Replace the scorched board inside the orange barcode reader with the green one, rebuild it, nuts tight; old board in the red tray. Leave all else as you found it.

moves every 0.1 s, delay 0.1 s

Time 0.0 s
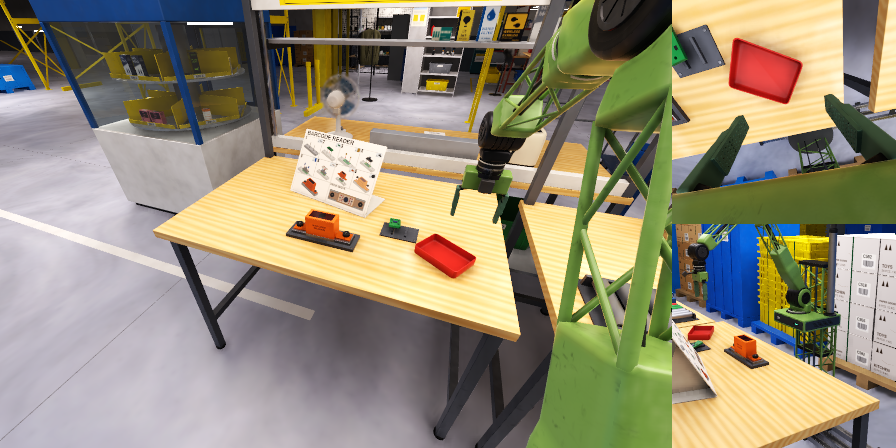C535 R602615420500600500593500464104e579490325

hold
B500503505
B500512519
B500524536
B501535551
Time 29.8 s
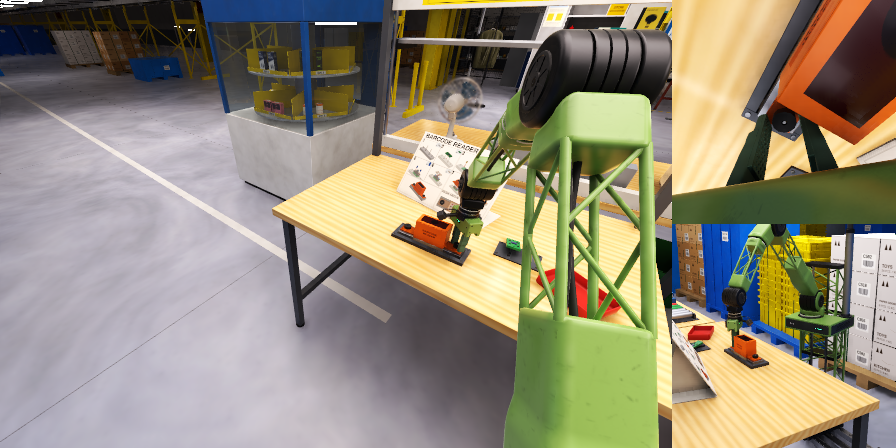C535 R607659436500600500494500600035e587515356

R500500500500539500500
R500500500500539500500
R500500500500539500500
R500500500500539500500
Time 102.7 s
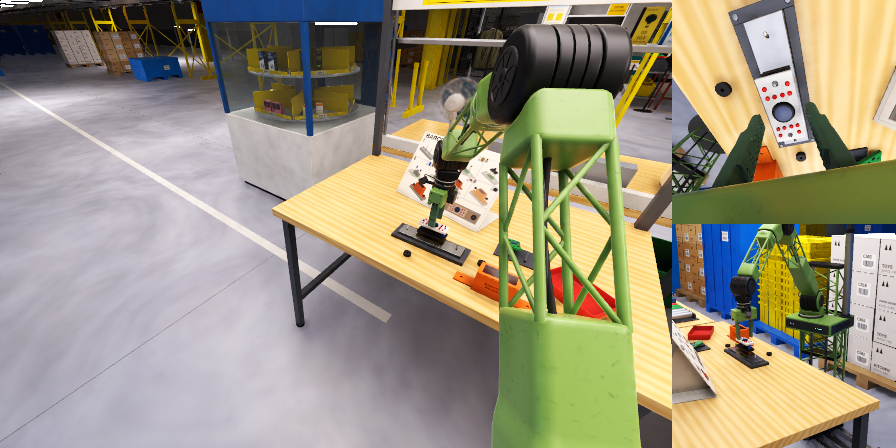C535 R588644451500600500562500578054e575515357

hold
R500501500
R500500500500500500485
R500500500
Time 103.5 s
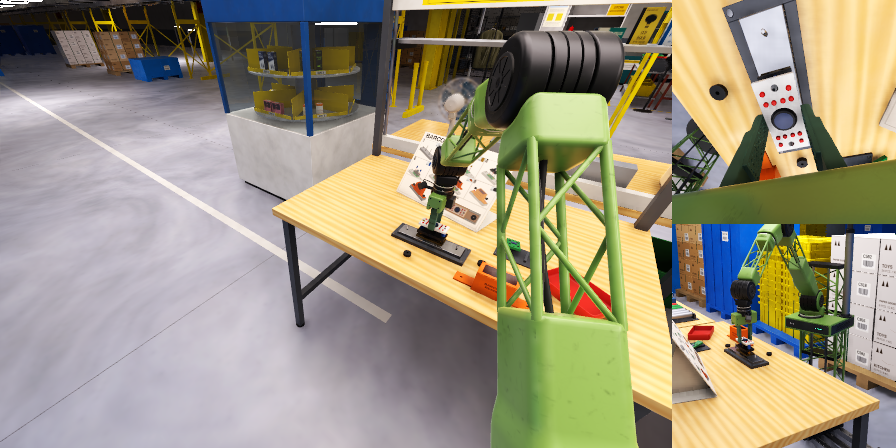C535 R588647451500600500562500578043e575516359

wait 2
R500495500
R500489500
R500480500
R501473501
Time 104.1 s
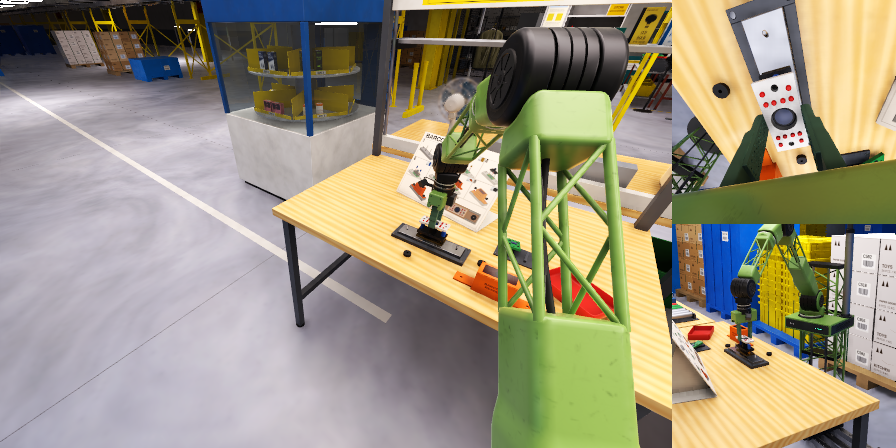C535 R588644451500600500562500578043e575515358

R505471505
R511476513
R519496523
R525516530
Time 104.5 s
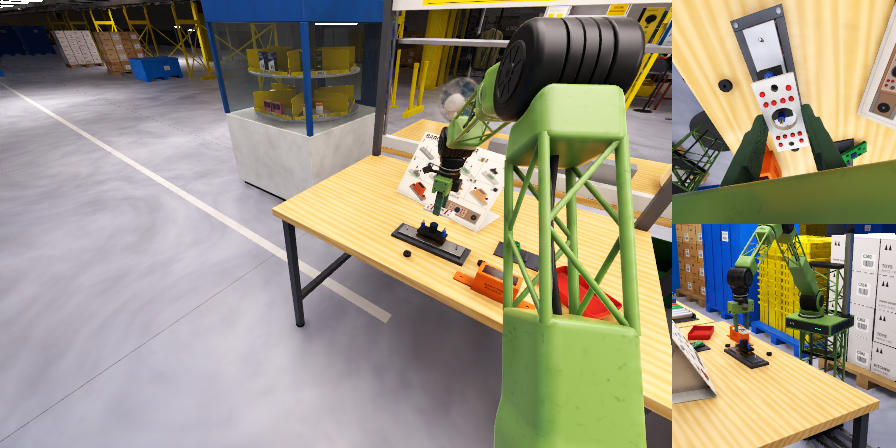C535 R592633455500600500562500578043e576512355

R527529531
R525531528
R518533520
R511536513
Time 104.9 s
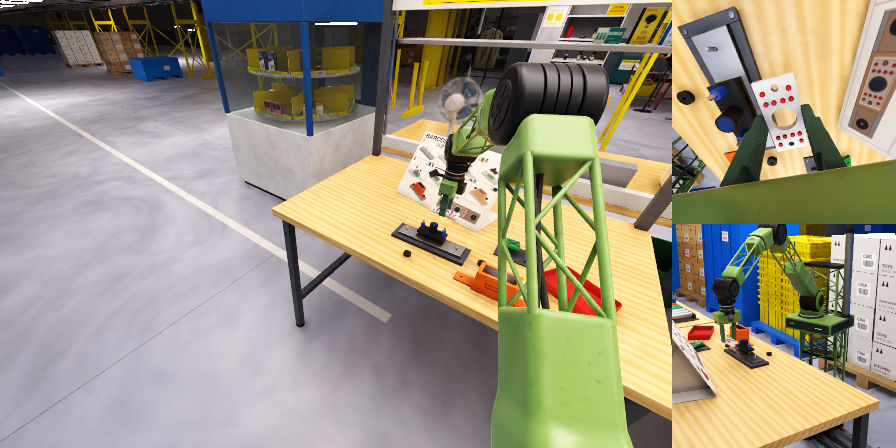C535 R603645468500600499562501578043e582526367

R505534506
R502533502
R500530500
R500526499
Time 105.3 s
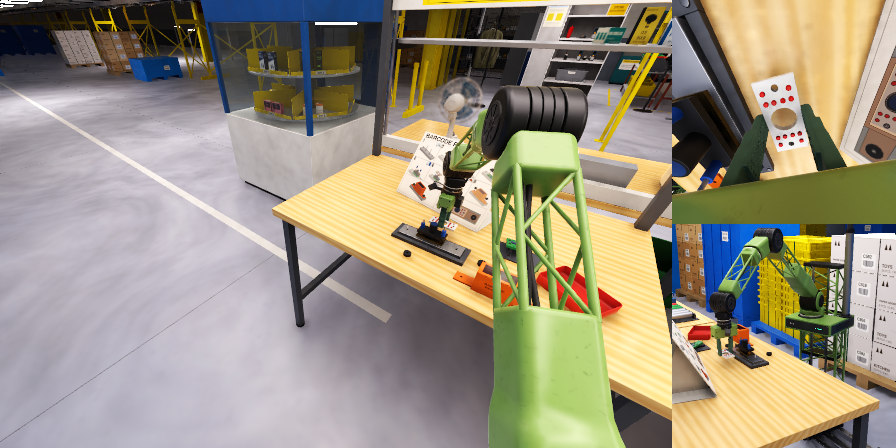C535 R605660470500600500562500578043e585535374

R500518500
R500510500501500500511
hold
hold
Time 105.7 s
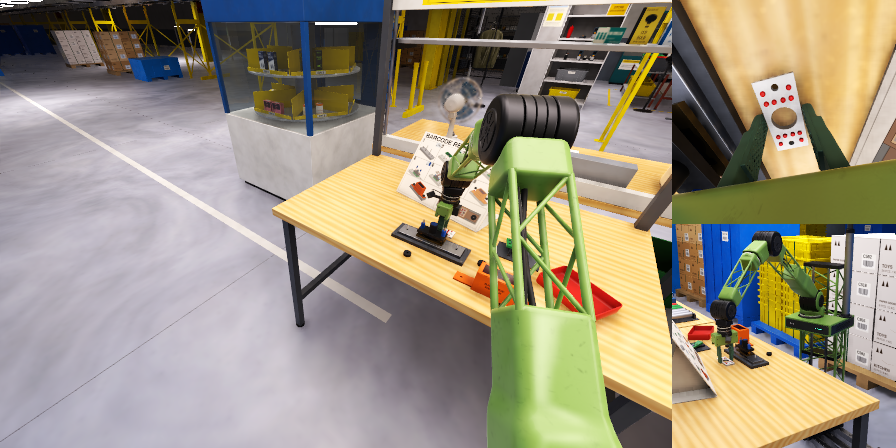C535 R605667470500600500562500578052e586539376

hold
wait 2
R500496500
R500490500
R500480500
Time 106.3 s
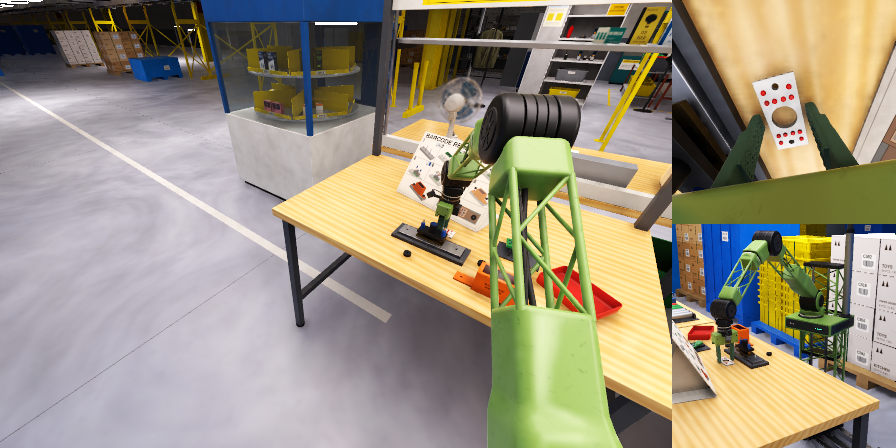C535 R605666470500600500562500578054e586538376

R499471500500500500470
R496463498
R491460495
R482461491
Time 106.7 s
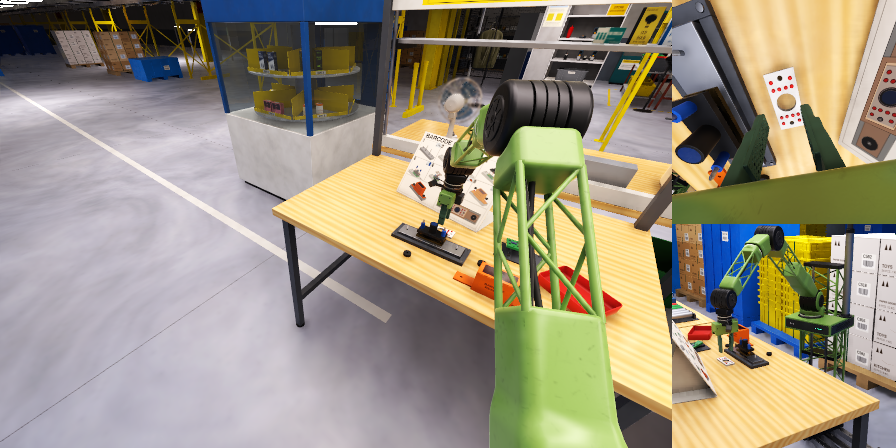C535 R603652469500600501562500578036e584532372

R474464486
R469466484499500500500
R466469482
R466479482
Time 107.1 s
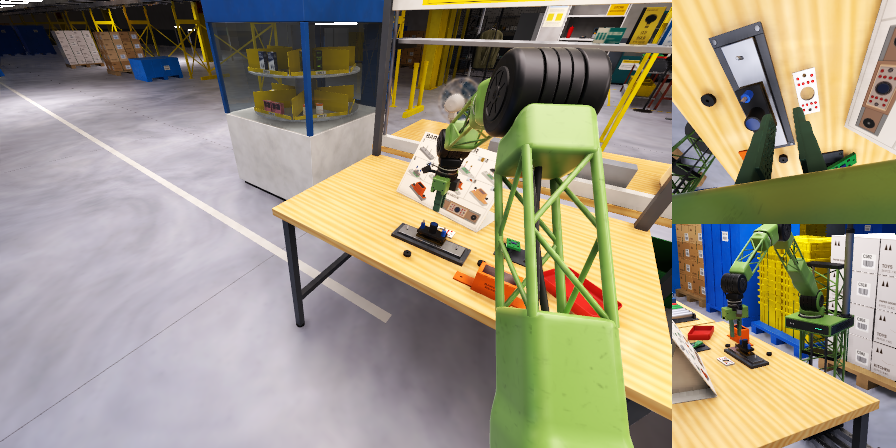C535 R592636463500600500562500578024e577521363

R469490483
R480509490
R491525496
R499533499
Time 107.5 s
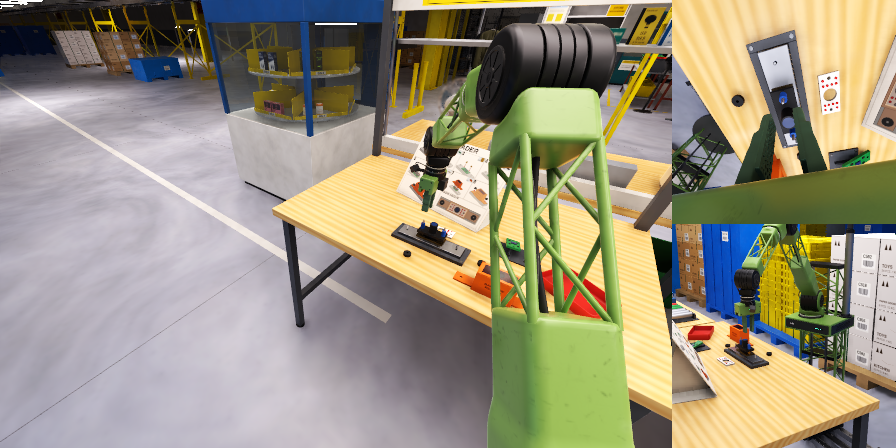C535 R581636457500600500562500578024e570514358

R500532499
R500529500
R500527500
R501520500
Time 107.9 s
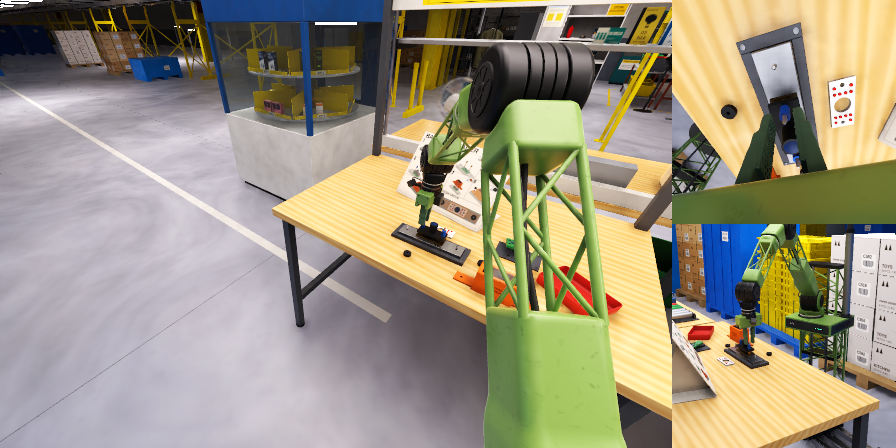C535 R580649457500600500562500578024e570519362

R500511500
R500504500
hold
R500501500500500500484
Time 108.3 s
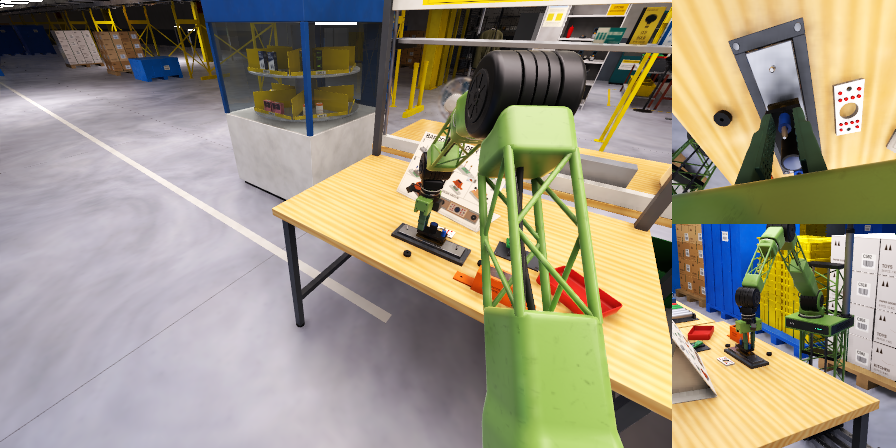C535 R581654457500600500562500578024e571522365

hold
R500500500
hold
hold
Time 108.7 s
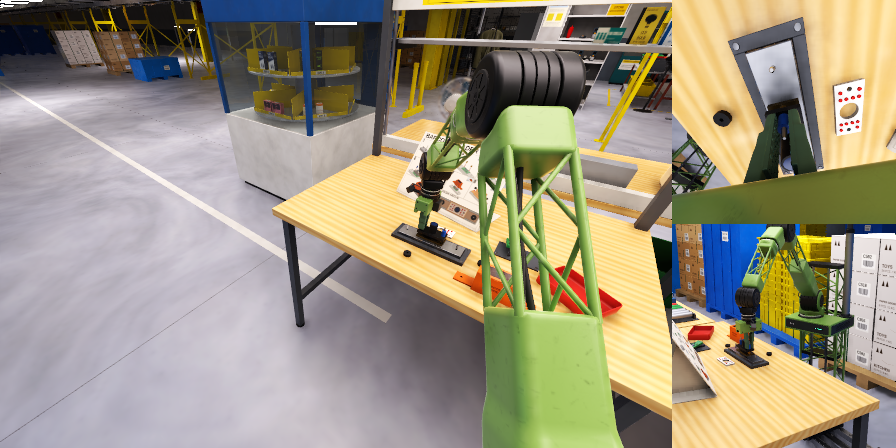C535 R580654457500600500562500578013e571522365

R500500500500500500495
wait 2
R500495500
R500490500
R500481500
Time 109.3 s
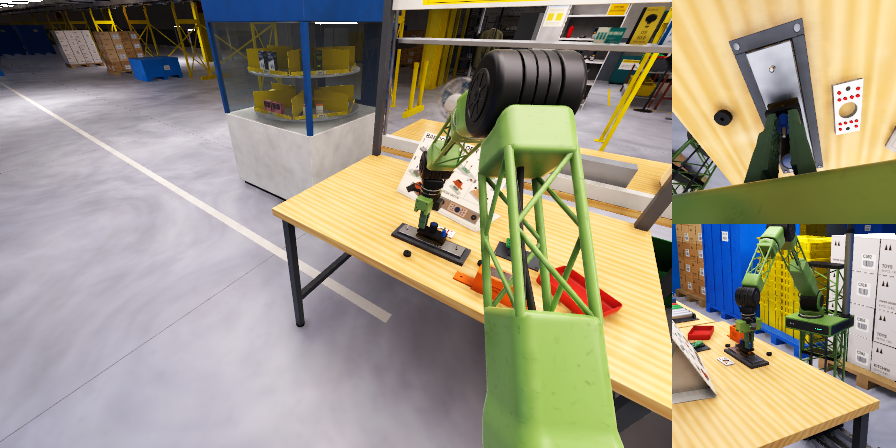C535 R581652457500600500562500578013e571521364

R500474500
R500469500
R499469503
R498474514
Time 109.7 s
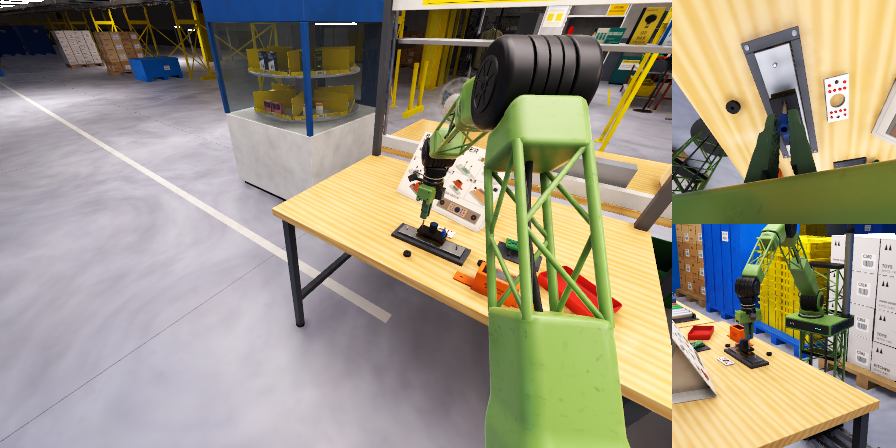C535 R580641457500600500562500578013e570517360

R496480527
R494496539
R493509545
R493516547
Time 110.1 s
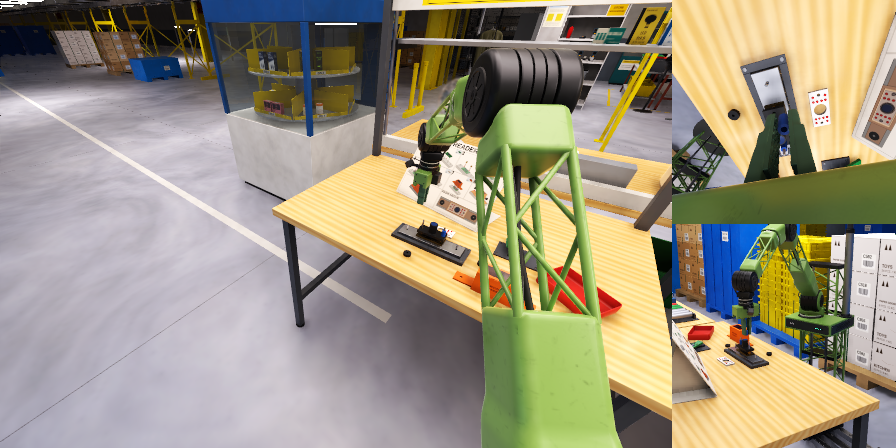C535 R578635470500600499562500578013e569521365

R493518545
R494524536
R496531525
R499532513
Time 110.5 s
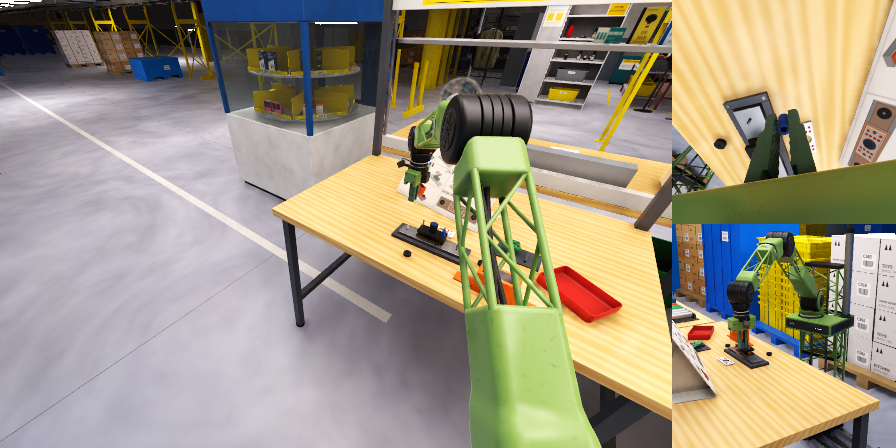C535 R576644487500600499562501578013e568539379

R500532505
R500532501
R500532501
R500529500
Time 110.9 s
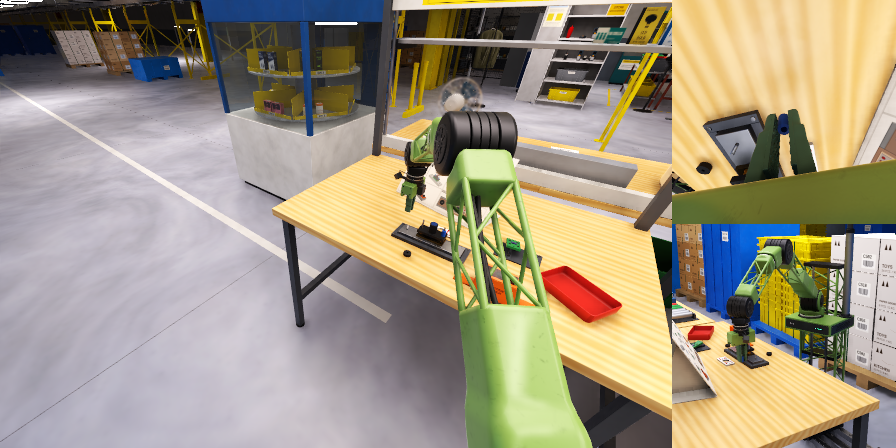C535 R576658490500600500562500578013e568547384

R500525499
R500517499
R500509500500500500511
R500504500
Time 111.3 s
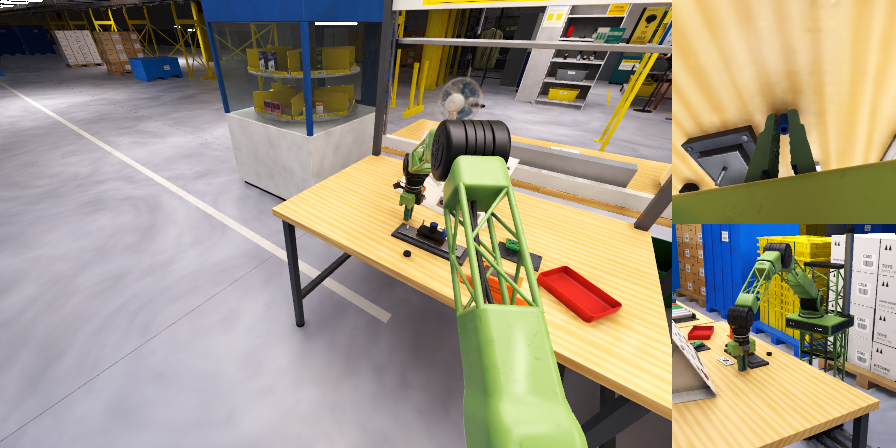C535 R576668490500600500562500578013e568552387

hold
hold
hold
hold
R500495500
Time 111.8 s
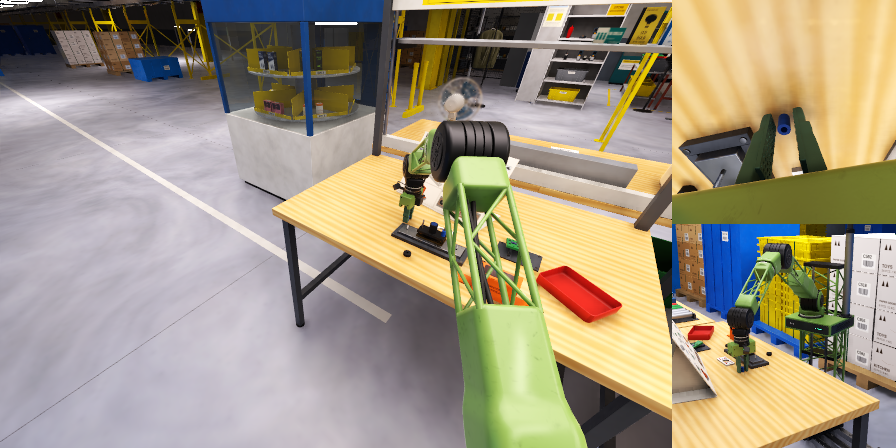C535 R576669490500600500562500578024e568552388

R500488500
R500476500
R501467499
R504460492
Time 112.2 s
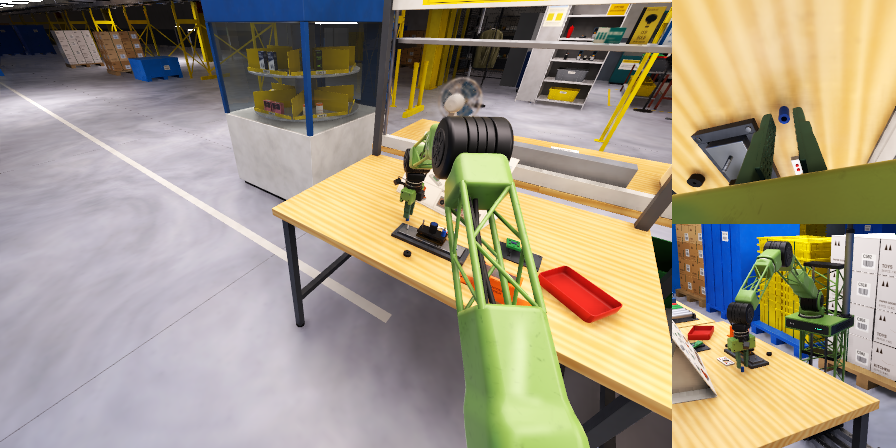C535 R576661490500600500562500578024e568550386

R508460483
R513465471
R517471461
R519475457
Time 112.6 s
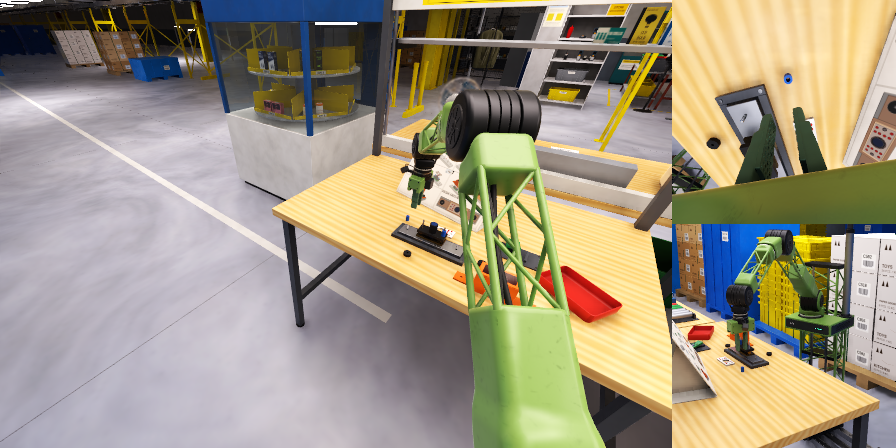C535 R580645480500600500562500578024e570537377

R520476456
R520477456
R519477456
R520481456
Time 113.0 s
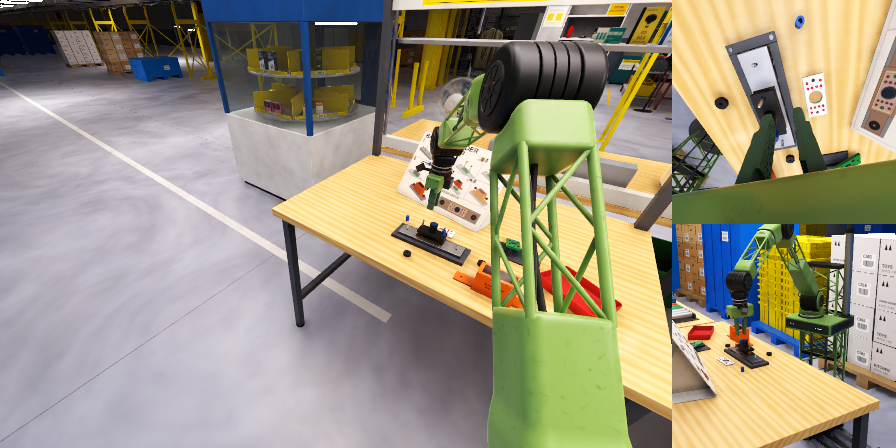C535 R589635461500600500562500578024e574519362

R519489459
R513507471
R507526485
R502535495
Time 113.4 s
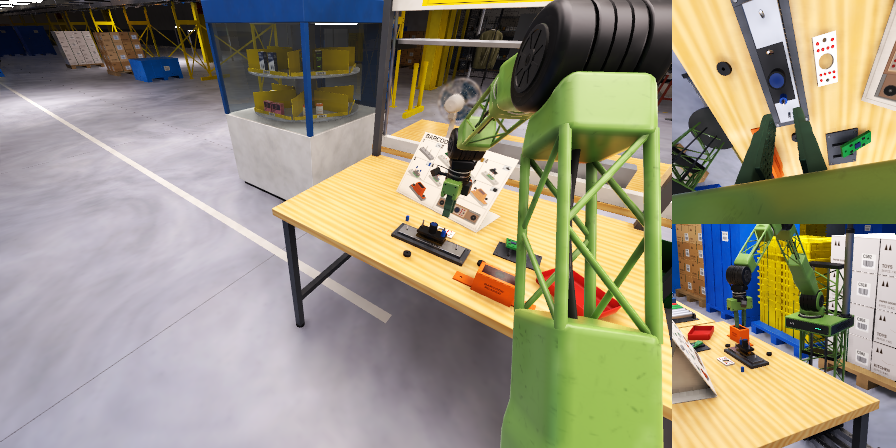C535 R596634446500600500562500578024e578508350

R501533499
R500531500
R500531500
R500522500
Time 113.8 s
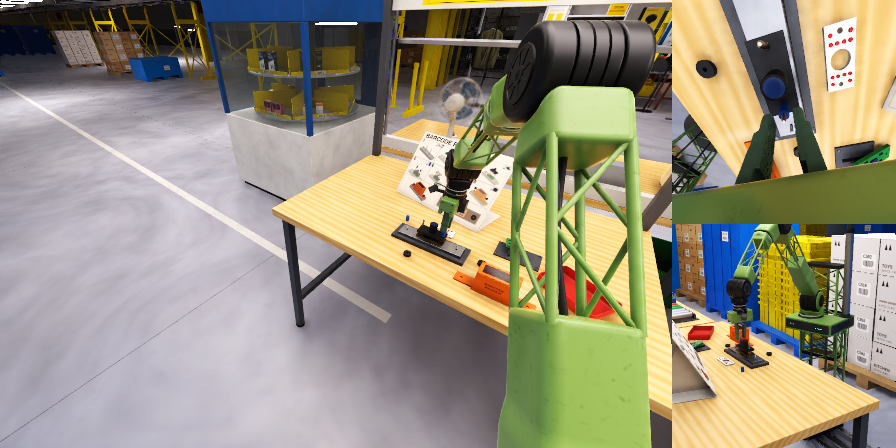C535 R596649445500600500562500578024e579513355

R500513500
R500506500
hold
hold
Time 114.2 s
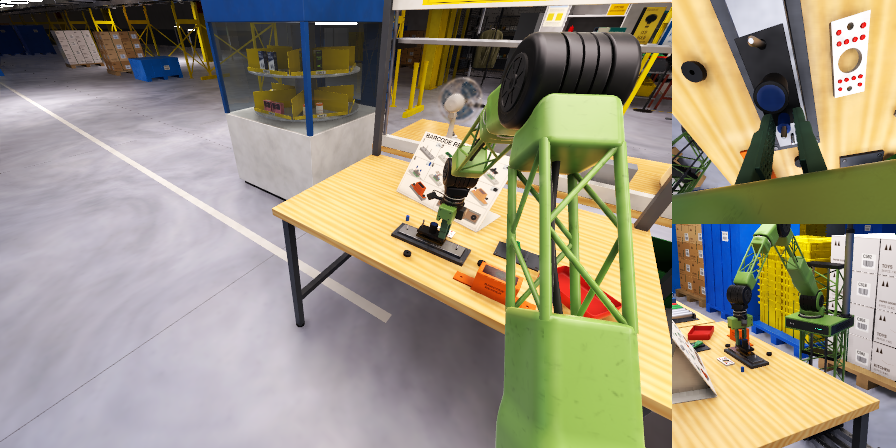C535 R596654445500600500562500578024e580516358

R500500500501500500485
hold
hold
hold
hold
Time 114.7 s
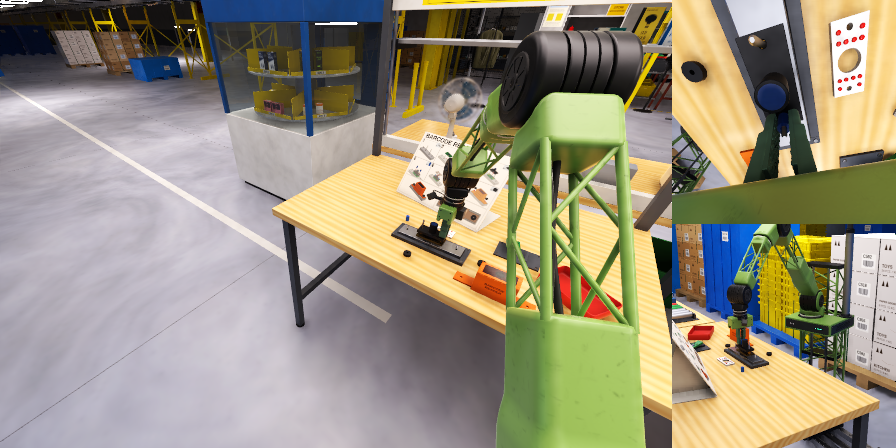C535 R596654445500600500562500578013e580516358

R500500501500500500495
hold
R500500500
hold
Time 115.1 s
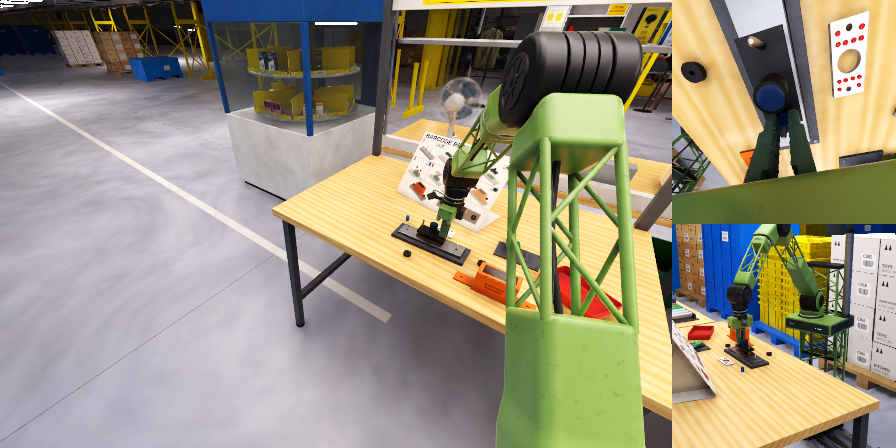C535 R596654445500600500562500578013e580516358

hold
R500495500
R500489500
R500480500
R500474500
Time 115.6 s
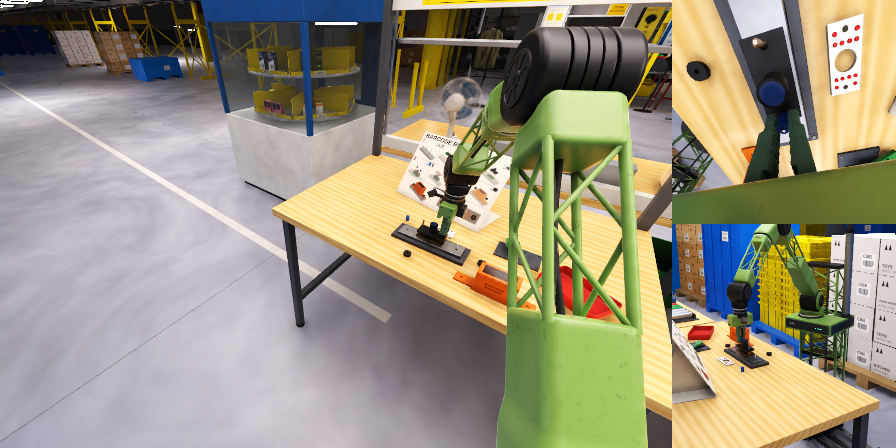C535 R596650445500600501562500578013e580515357

R500470500
R503469500
R515474500
R528481501
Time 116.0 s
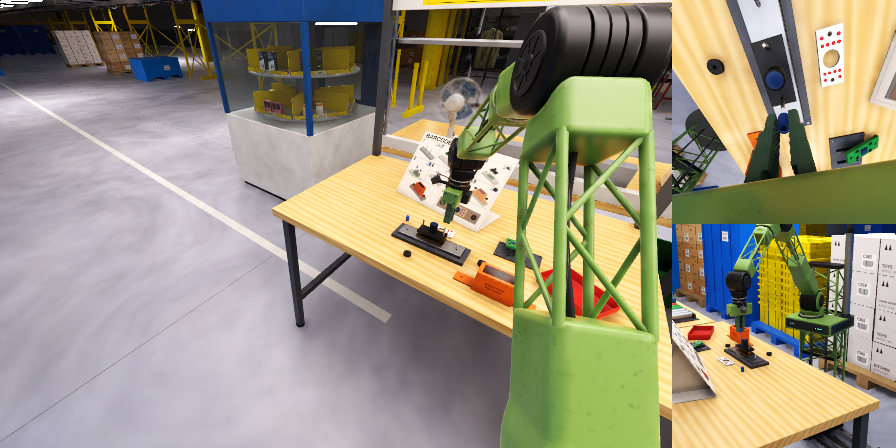C535 R597637445500600501562500578013e579510351

R540495501
R546507502
R549515502
R546517502
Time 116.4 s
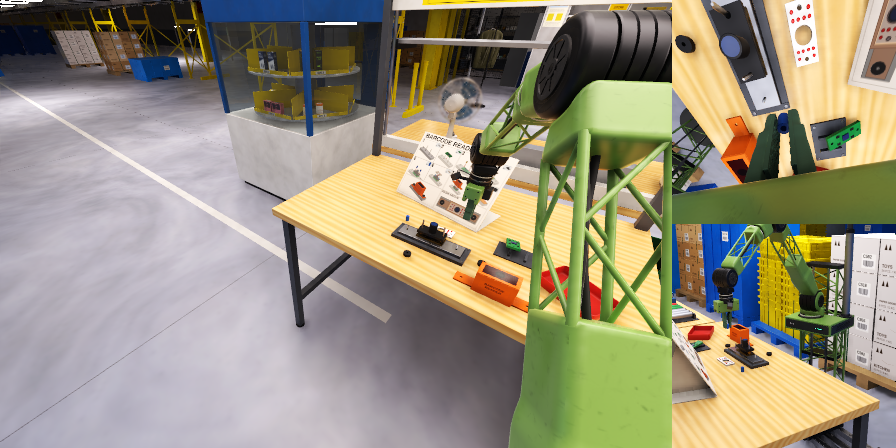C535 R615637446500600500562500578013e587511351

R537523501
R527529501
R515532501500500499500
R506532500
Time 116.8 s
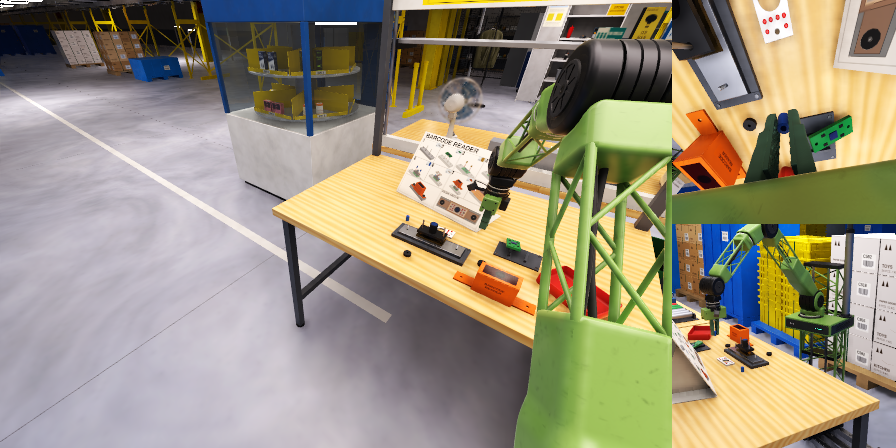C535 R630648446500600500562500578013e598518355

R500532500
R500532500
R500529500
R500525500
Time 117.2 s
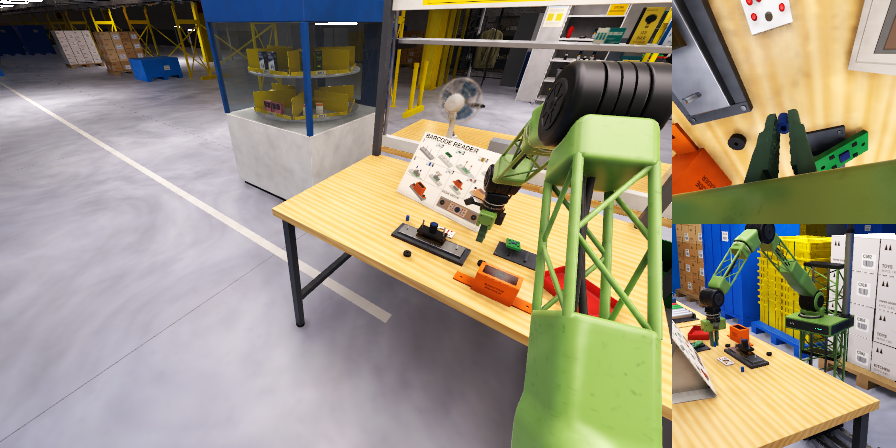C535 R631662446500600500562500578013e600525361

R499517499
R500510500500500500511
R500504500
hold
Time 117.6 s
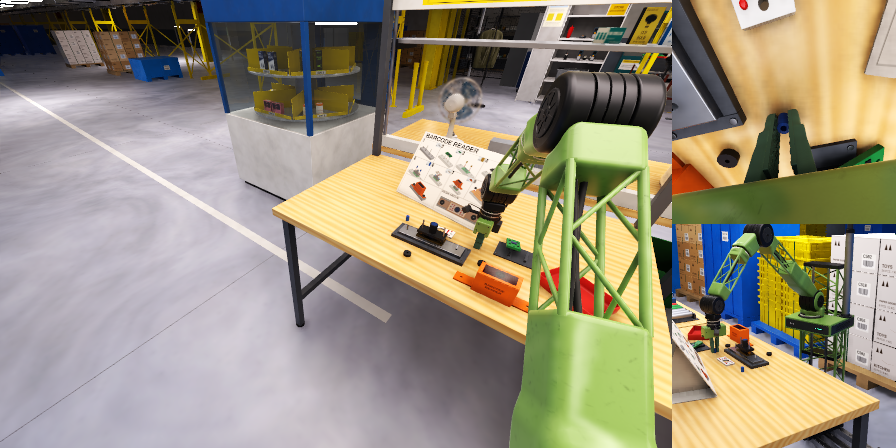C535 R631668446500600500562500578013e602529364

hold
hold
hold
hold
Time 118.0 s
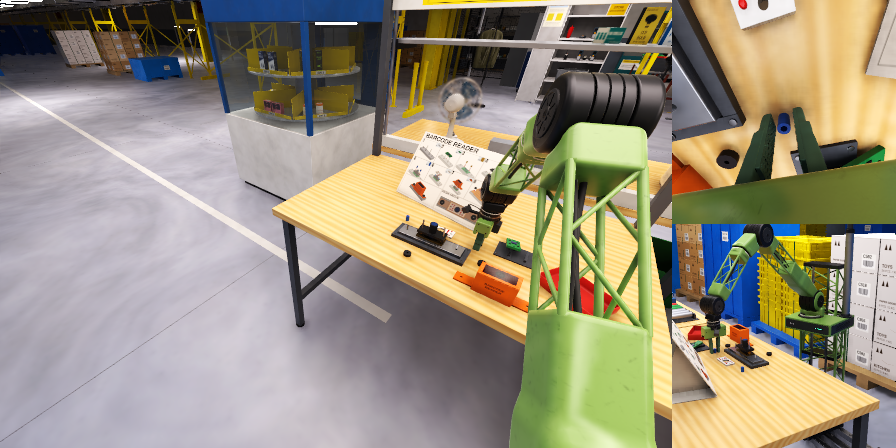C535 R631668446500600500562500578024e602529364

hold
R500495500
R500489500
R500479500
R499471500500500500530
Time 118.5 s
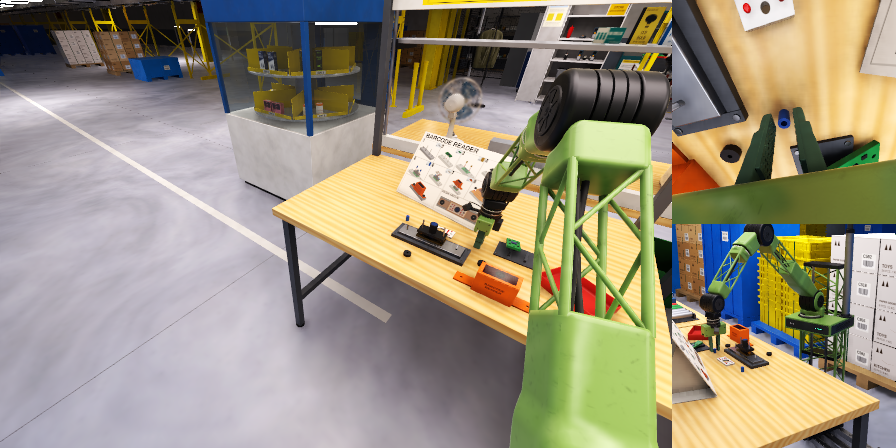C535 R630665446500600500562500578024e601528363

R494464501
R488460502
R477462502
R467467503
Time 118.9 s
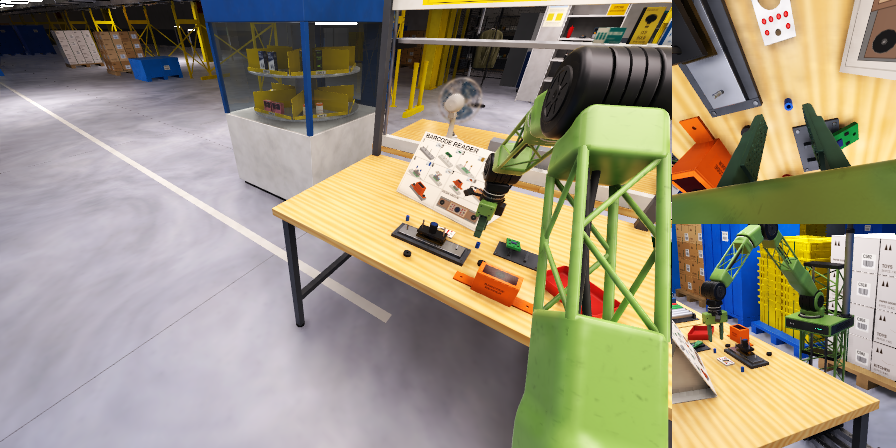C535 R626649447500600500562500578053e598520358

R460471505
R458473505
R458473505
R458474505
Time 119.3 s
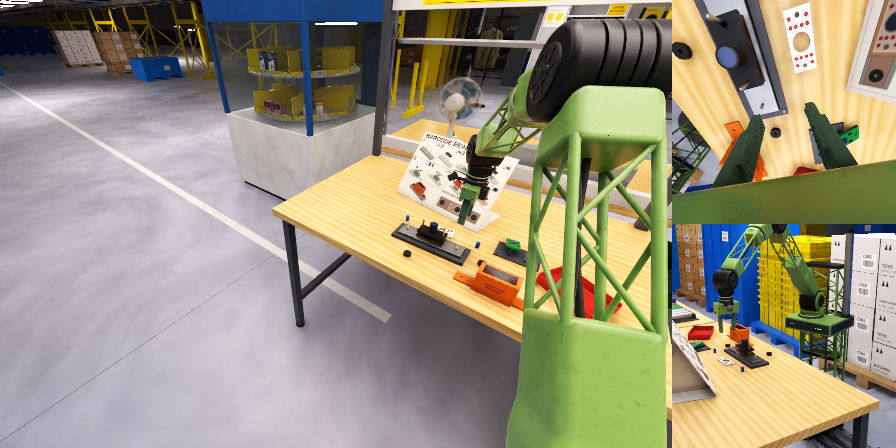C535 R609636448501600500562500578054e587513353

R457476505
R459483505
R470502504
R483521502
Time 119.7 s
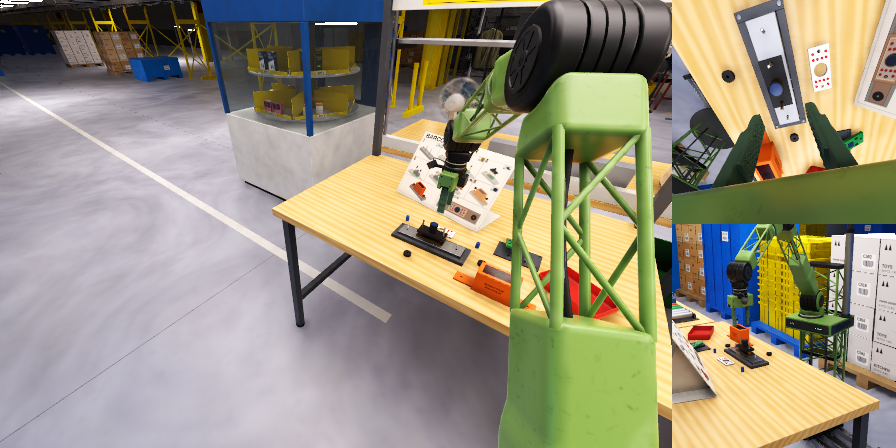C535 R591627451501600500562499578054e576508351

R493531501
R498532500
R500532500
R501532500
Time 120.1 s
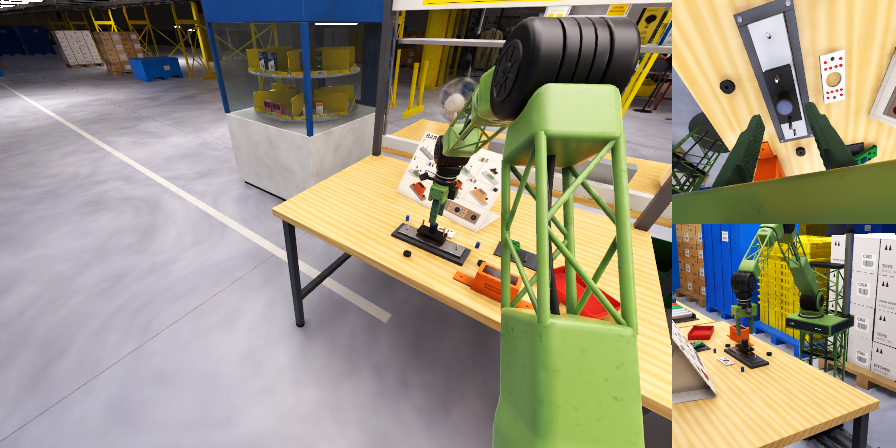C535 R588641451500600500562500578054e574512355

R500529499
R500527500
R500520501
R500512500
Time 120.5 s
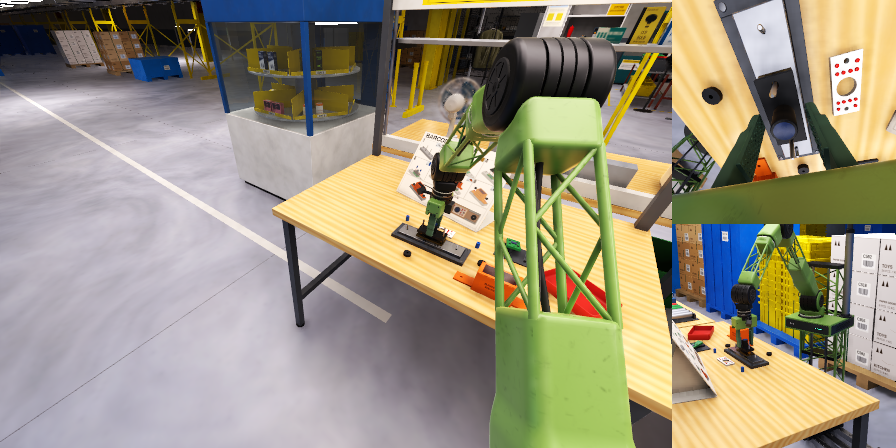C535 R588653451500600500562500578054e575518360

hold
R500502500
R500500499500500500485
hold
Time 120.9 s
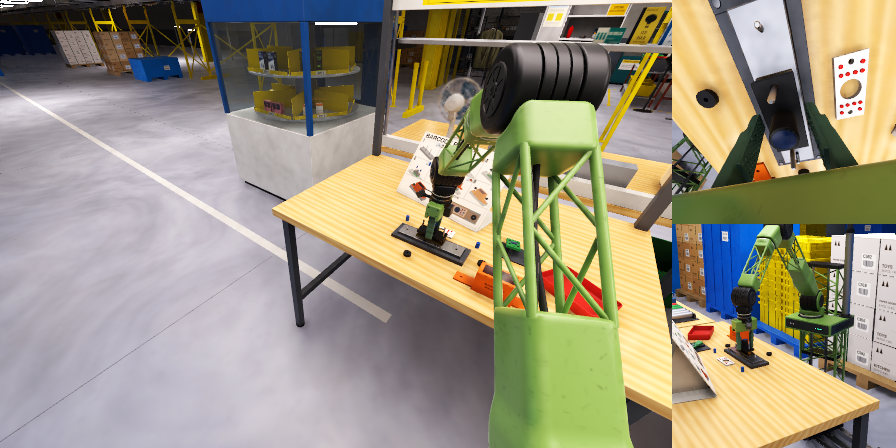C535 R588655451500600500562500578054e575519362

hold
hold
hold
R500499500500500500494
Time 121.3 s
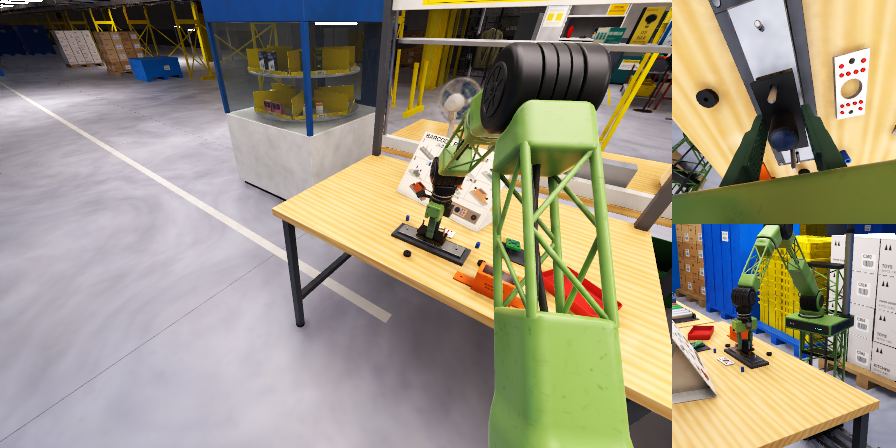C535 R588655451500600500562500578043e575519362

hold
hold
hold
R500496500
R500490500
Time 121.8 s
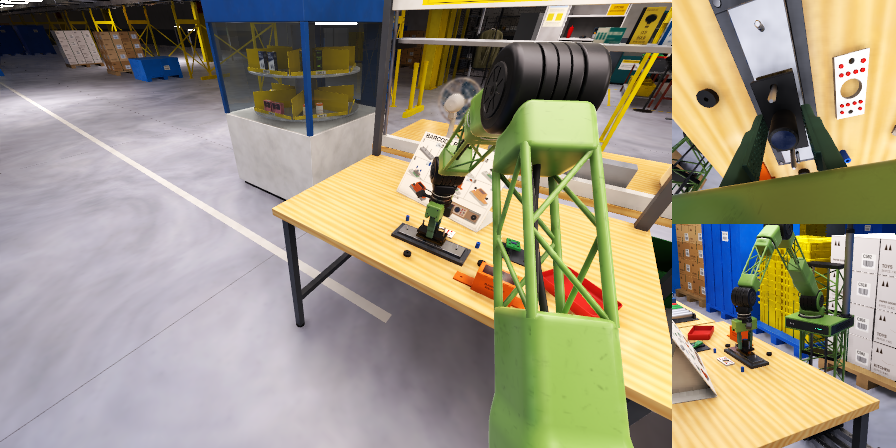C535 R588655451500600500562500578043e575519362

R500480500
R500473500
R500469500
R499468500
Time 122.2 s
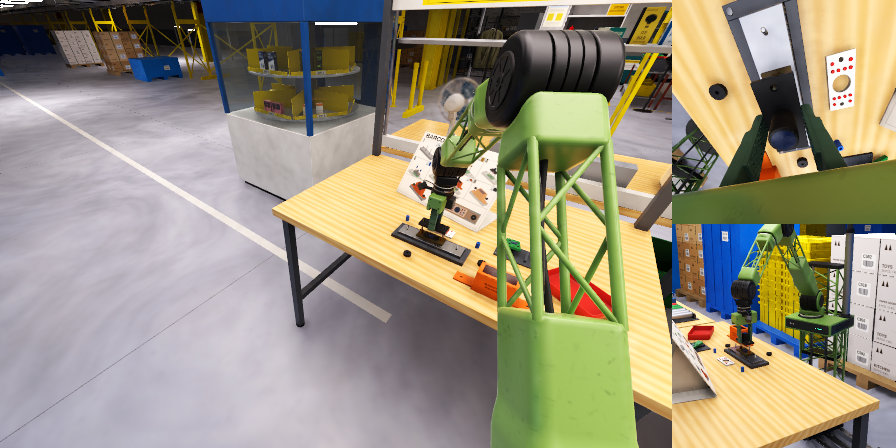C535 R588646451500600500562500578043e575516358

R499468498
R499470492
R497483478
R495500464
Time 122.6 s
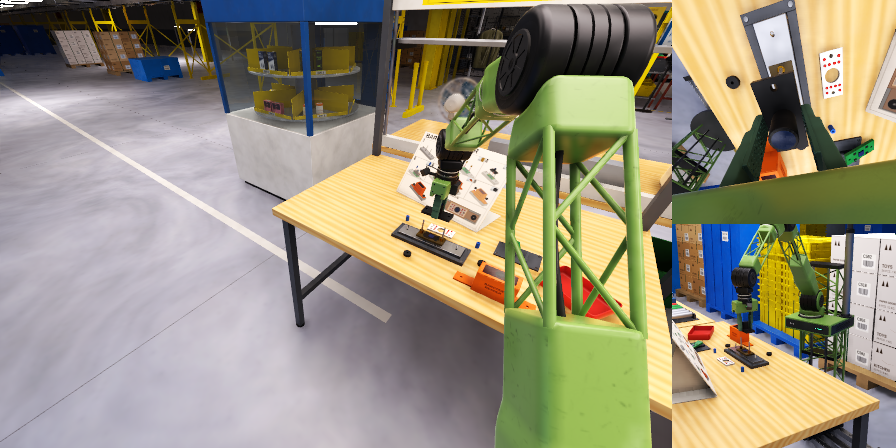C535 R588633448500600500562500578043e574509352

R494513457
R494521457
R494526459
R495528463
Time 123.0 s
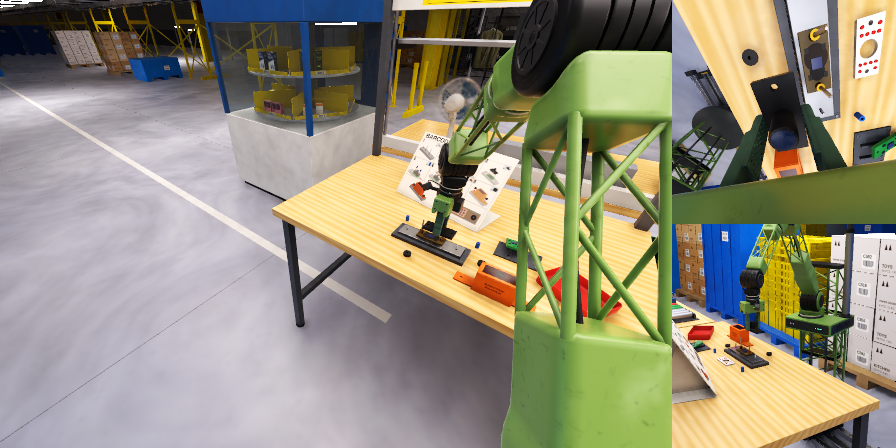C535 R585640430500600500562499578043e573502343

R496530473
R498533485
R499534493
R500532498
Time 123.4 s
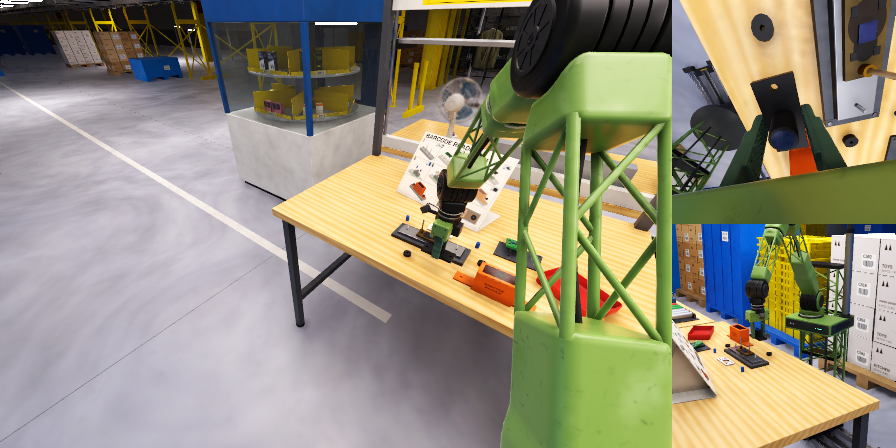C535 R584653420500600500562500578043e573502343

R500529500
R500525501
R500516500
R500510500500500500511
